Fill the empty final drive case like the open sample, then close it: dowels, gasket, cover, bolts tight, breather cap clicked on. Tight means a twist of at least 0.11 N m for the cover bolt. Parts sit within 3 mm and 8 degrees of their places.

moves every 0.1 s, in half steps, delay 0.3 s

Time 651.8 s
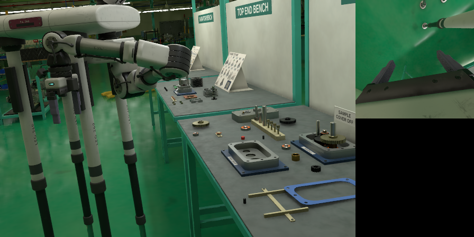C514 R408562530500600500525500597110e495526536

hold
hold
hold
B496502500
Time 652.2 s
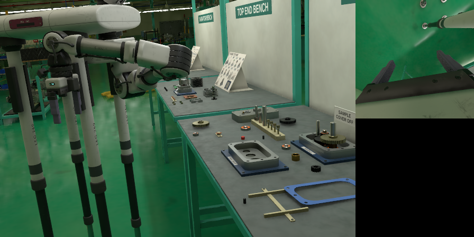C514 R408562531500600500525500597110e495526536

B487506500
B478510500
B479510500
B489506500
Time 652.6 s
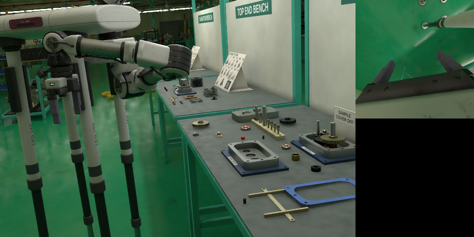C514 R407562532500600500525500597110e493526538

hold
hold
hold
hold
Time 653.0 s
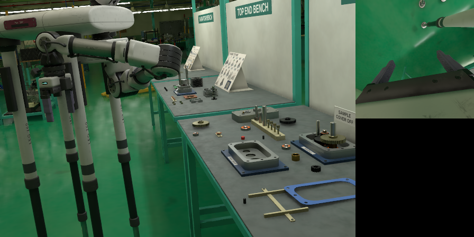C514 R401562537500600500525500597110e488526542

hold
hold
B503498500
B512494500
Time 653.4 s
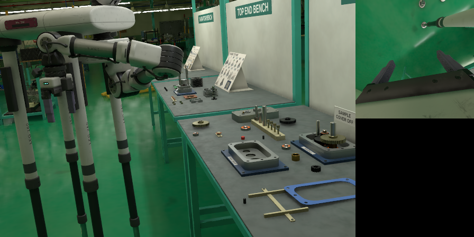C514 R402562536500600500525500597110e489526542

B520490500
B520490500
hold
hold
